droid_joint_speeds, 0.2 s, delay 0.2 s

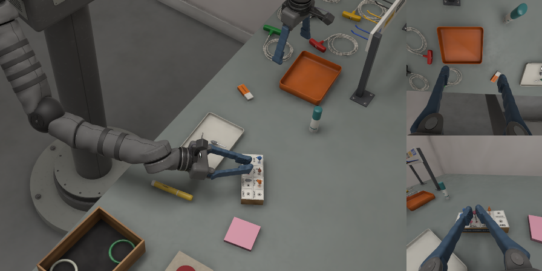R joints 38 9 -33 64 89 -37 134, 744 35 72, 60 75 -26, 78 -63 -1, 8. L joints 71 52 -61 84 122 -127 77, 582 389 161, 0 0 -100, 8 -100 0, 124. Camera 1396 -809 1581, -42 44 -79, 70 72 2

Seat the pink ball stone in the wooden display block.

[-0.01, -0.02, 0.01, -0.04, 0.03, 0.00, -0.07, 0.96, 0.00, 0.00, 0.00, 0.00, 0.00, 0.00, 0.00, 0.00]
